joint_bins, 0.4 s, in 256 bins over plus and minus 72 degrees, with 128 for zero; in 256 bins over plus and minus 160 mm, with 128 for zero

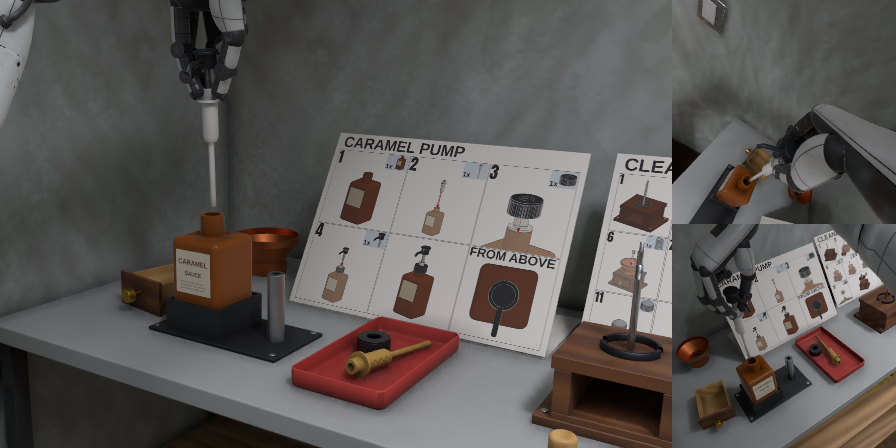R joints 13 18 61 -2 122 -129, 600 23 352, 4 4 -100, 18 98 5, 7, tips 20 51 176, 34 79 178, 9 80 178, -14 61 79, -31 59 72. Torso joints 395. Camera -331 -546 400, 90 37 -22, 38 -92 2

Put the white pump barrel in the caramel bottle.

127 129 130 127 127 129 0 129 129 128 128 128 128 128 128 128 128 128 128 128 128 128 128
